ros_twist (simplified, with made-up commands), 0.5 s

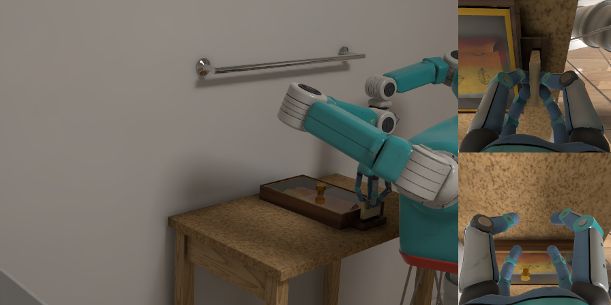R 381 -245 117, 1 2 -100, -51 86 1, 57, tips 0 -35 123, 36 0 123, 0 36 123, -36 0 123. L 284 -25 68, -1 0 -100, -85 -52 1, 13, tips 0 13 122, 13 0 123, 0 -13 123, -14 0 123. Base. Camera -392 1640 672, 54 -80 -27, -82 -57 3

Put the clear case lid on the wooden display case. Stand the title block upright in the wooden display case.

right_twist: {linear: {x: 0.000, y: 0.000, z: 0.000}, angular: {x: 0.00, y: 0.00, z: 0.00}}
right_gripper: {position: 0.058}
right_thumb: {thumb_x: 0.000, thumb_y: 0.000, thumb_z: 0.000}
right_index: {index_x: 0.000, index_y: 0.000, index_z: 0.000}
right_middle: {middle_x: 0.000, middle_y: 0.000, middle_z: 0.000}
right_ring: {ring_x: 0.000, ring_y: 0.000, ring_z: 0.000}
left_twist: {linear: {x: -0.006, y: 0.002, z: -0.009}, angular: {x: -0.01, y: -0.05, z: 0.00}}
left_gripper: {position: 0.000}
left_thumb: {thumb_x: 0.000, thumb_y: 0.000, thumb_z: 0.000}
left_index: {index_x: 0.002, index_y: 0.000, index_z: 0.000}
left_middle: {middle_x: 0.000, middle_y: 0.000, middle_z: 0.000}
left_ring: {ring_x: 0.000, ring_y: 0.000, ring_z: 0.000}
cmd_vel: {linear: {x: 0.000, y: 0.000}, angular: {z: 0.000}}
